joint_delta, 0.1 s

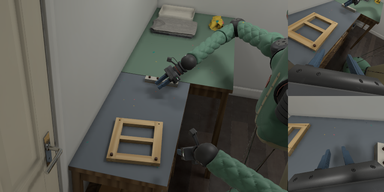R joints 67 67 -85 131 -148 44 54, 691 -213 77, 69 40 -61, 50 -86 0, 36. L joints 101 104 -117 142 -72 38 -43, 456 341 130, 34 -71 -61, -90 -43 0, 70. Torso joints 599. Camera 434 1501 1156, 16 -81 -56, -97 -23 6

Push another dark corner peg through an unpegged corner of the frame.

R499543504487504485511500 L500500501500500501501500 T499
